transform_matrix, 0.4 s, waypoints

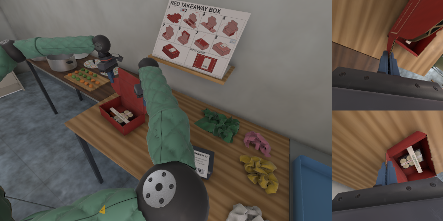R 810 -126 978, 5 13 -99, -93 36 0, 2. L 813 169 978, 5 -14 -99, -94 -34 0, 2. Base. Camera 394 -571 1475, 60 45 -66, 66 -75 8
right matrix: -0.359 -0.932 0.052 0.810 -0.923 0.363 0.130 -0.126 -0.140 -0.002 -0.990 0.978; gripper: 0.002
left matrix: 0.336 -0.940 0.052 0.813 -0.930 -0.340 -0.137 0.169 0.147 -0.003 -0.989 0.978; gripper: 0.002
base: 0.000 0.000 0.000

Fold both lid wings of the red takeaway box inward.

right matrix: -0.811 -0.572 0.123 0.788 -0.566 0.821 0.081 -0.108 -0.148 -0.004 -0.989 0.977; gripper: 0.000
left matrix: 0.796 -0.591 0.129 0.791 -0.585 -0.806 -0.086 0.153 0.155 -0.007 -0.988 0.976; gripper: 0.000
